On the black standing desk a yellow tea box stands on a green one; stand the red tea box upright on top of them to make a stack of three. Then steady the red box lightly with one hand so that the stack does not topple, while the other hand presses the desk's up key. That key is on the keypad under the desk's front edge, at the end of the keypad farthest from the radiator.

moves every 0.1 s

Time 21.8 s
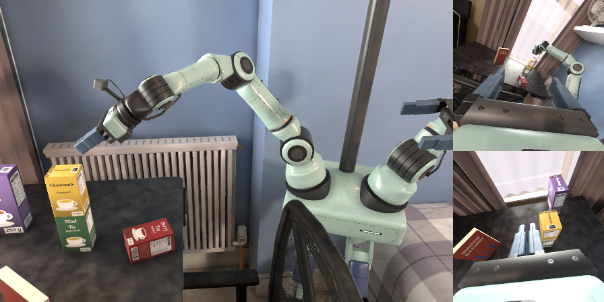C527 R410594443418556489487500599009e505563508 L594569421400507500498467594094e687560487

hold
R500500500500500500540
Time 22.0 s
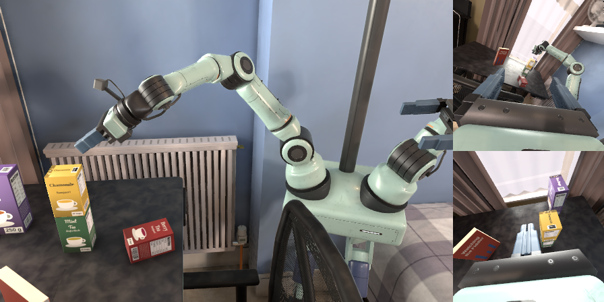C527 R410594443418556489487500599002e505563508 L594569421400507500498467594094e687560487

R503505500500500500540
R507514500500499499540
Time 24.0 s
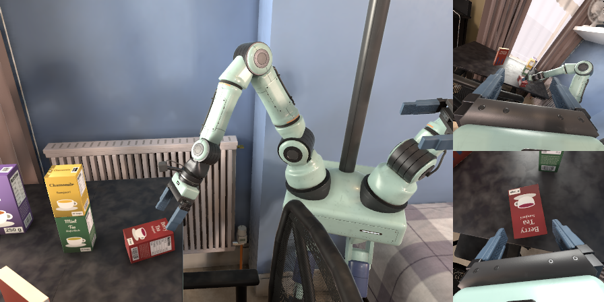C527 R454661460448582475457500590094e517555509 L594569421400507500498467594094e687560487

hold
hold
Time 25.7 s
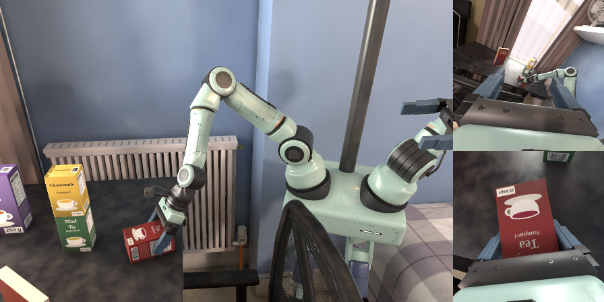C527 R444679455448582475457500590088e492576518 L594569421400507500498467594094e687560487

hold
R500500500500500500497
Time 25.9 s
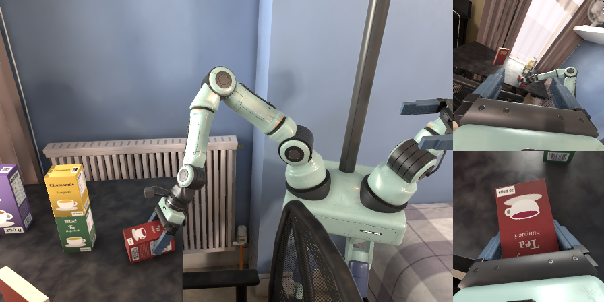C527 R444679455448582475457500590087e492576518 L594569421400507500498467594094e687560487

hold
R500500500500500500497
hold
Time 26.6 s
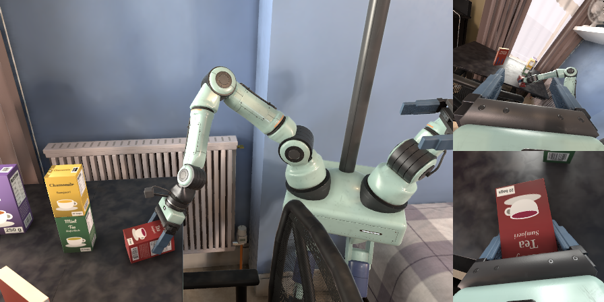C527 R444679455448582475457500590083e492576518 L594569421400507500498467594094e687560487

R498483500501499500500
R496471501505494501500
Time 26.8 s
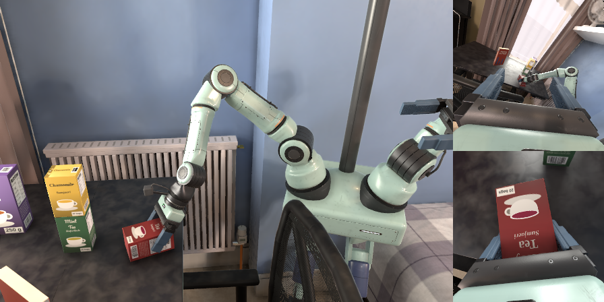C527 R444677455448582475456500590083e494574518 L593569421400507500498467594094e687560487

R495464501511489503500
R494462501515485504500
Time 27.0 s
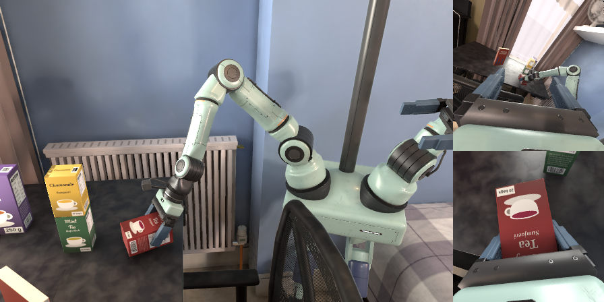C527 R443671456449583477451494587083e498570516 L594569421400507500498467594094e687560487

R495463500517483505500
R495466501518482505500
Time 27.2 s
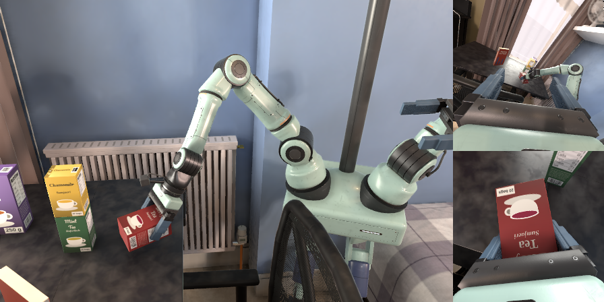C527 R442665456448583480443484581083e502565513 L594569421400507500498467594094e687560487

R495469501518481505500
R495471502518481505500
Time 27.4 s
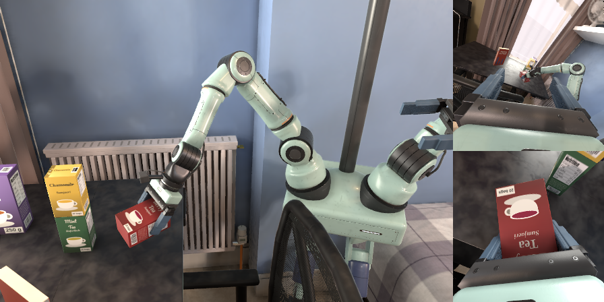C527 R441660456448584483436475573083e506563512 L594569421400507500498467594094e687560487

R495473502518481505500
R495474501519481505500
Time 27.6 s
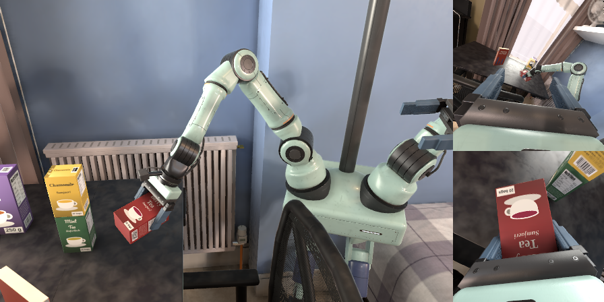C527 R440656456447584485430467563083e508561511 L594569421400507500498467594094e687560487

R496475501519481505500e508494500
R495475501519481505500
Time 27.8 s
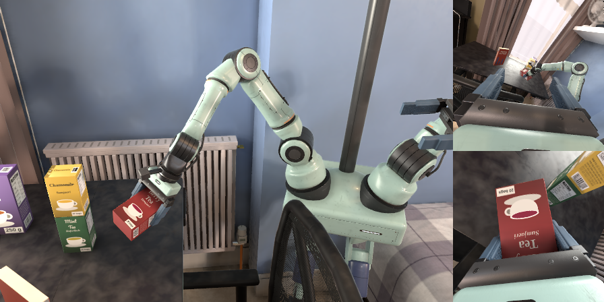C527 R439652456446583489425459551083e509560511 L594569421400507500498467594094e687560487

R495476502518481505500
R495476501518481505500
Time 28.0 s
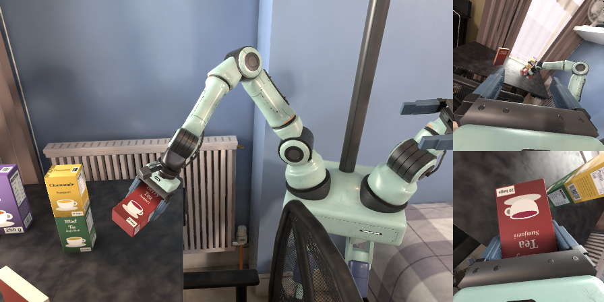C527 R438648457445583491422452539083e510559511 L594569421400507500498467594094e687560487

R495477501518481506500
R495477500518481506500
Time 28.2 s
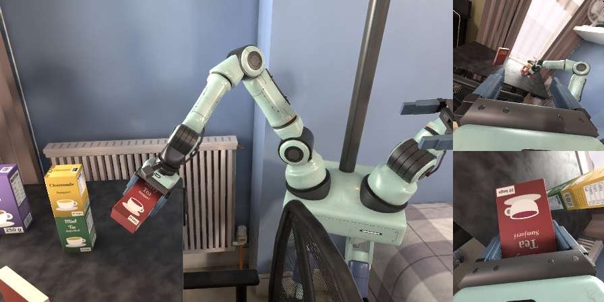C527 R438644457443582494420446526083e512558510 L594569421400507500498467594094e687560487

R495478501518481505500
R494477501519481505500
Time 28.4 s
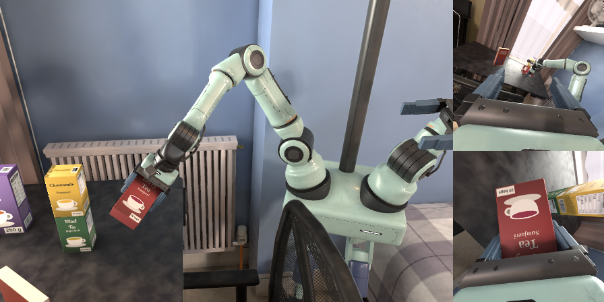C527 R437642457442581495419443515083e513557510 L594569421400507500498467594094e687560487

R494478501519481505500
R494478501518481505500
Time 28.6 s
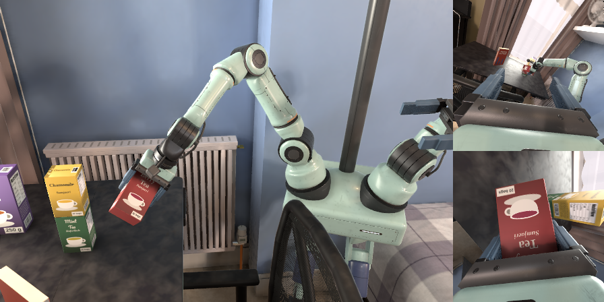C527 R436637457439579498421439497083e515556509 L594569421400507500498467594094e687560487

R495478501518481505500
R494478501518482506500
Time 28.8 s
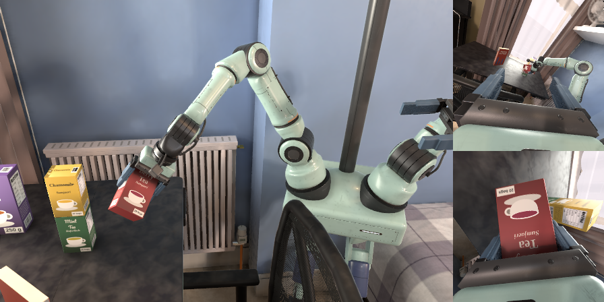C527 R435634457437578499423438483083e516556509 L594569421400507500498467594094e687560487

R494478501518482506500
R493477500518481506500
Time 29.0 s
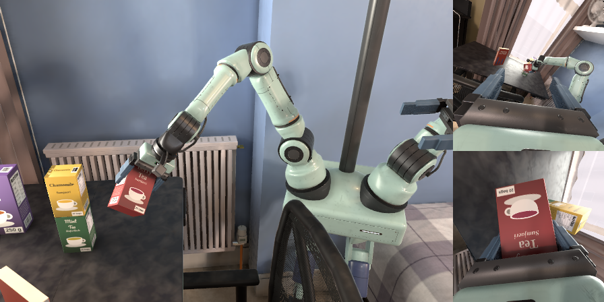C527 R434630457435576500428438469083e518555508 L594569421400507500498467594094e687560487

R493478500518481505500
R493478500518481505500
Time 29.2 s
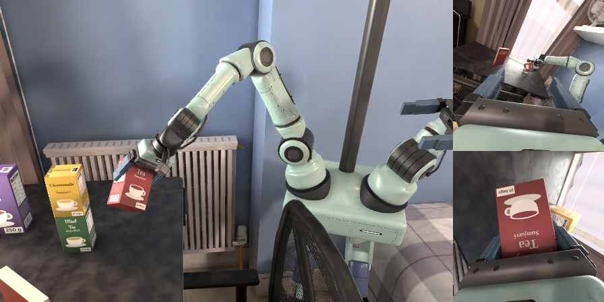C527 R433627457433574501434440456083e519554508 L594569421400507500498467594094e687560487

R493478500519482505500
R492477500519482505500
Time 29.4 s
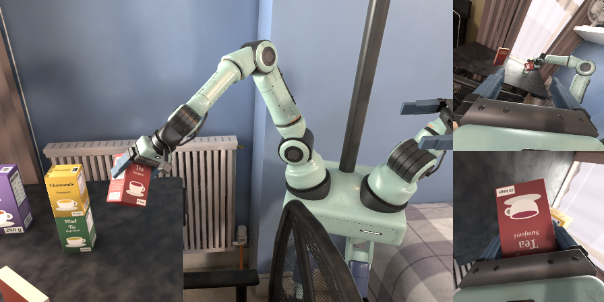C527 R432623457430572501440443444083e521553507 L594569421400507500498467594094e687560487

R492477500518481505500
R492477500518481505500
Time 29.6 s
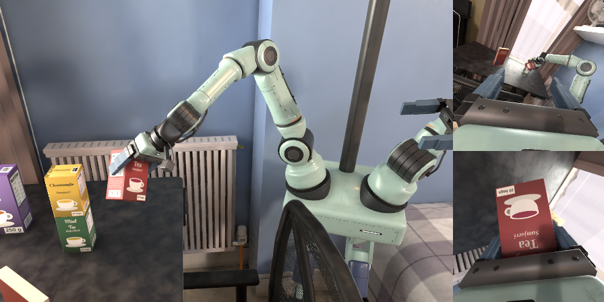C527 R431620457428570501448448432083e522553507 L593569421400507500498467594094e687560487

R492476500518481506500
R491476500518482506500
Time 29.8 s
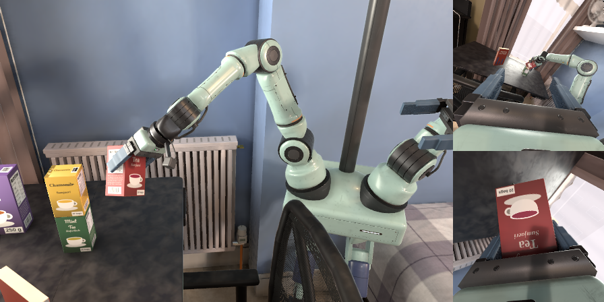C527 R429616457426567500457453423083e524552506 L594569421400507500498467594094e687560487

R490476500518481506500
R489476500518481505500
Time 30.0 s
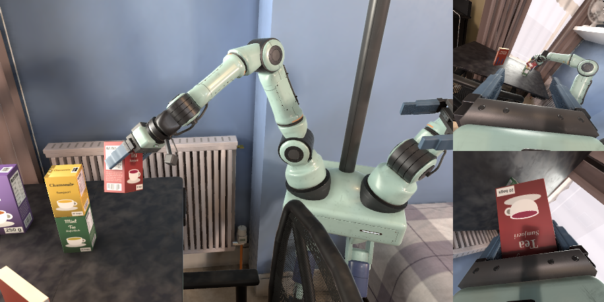C527 R428613457425566499464458416083e525551506 L594569421400507500498467594094e687560487

R489475499518481505500
R488474499518482505500
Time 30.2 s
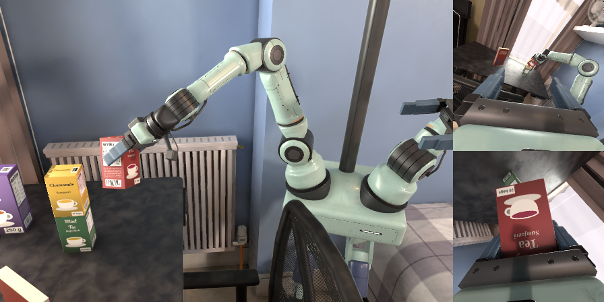C527 R426609457423563497477468408083e526551505 L594569421400507500498467594094e687560487

R486474499518482505500
R483473500519482506500
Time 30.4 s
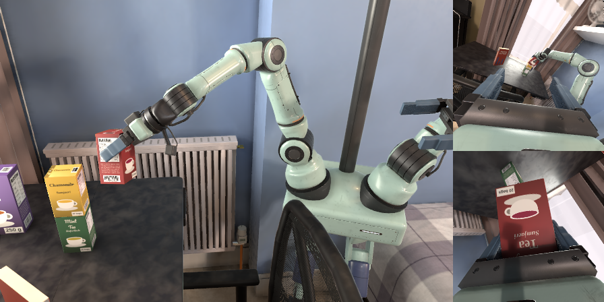C527 R424604457421561496487477404083e527551506 L594569421400507500498467594094e687560487

R481473500518481506500
R480474500517482505500
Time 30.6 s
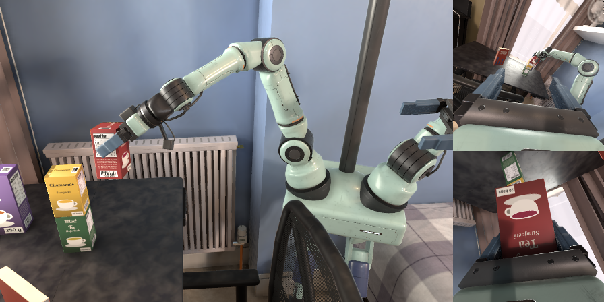C527 R421601457420560494495484401083e526551506 L594569421400507500498467594094e687560487

R479477500515485504500
R482483500511489503500
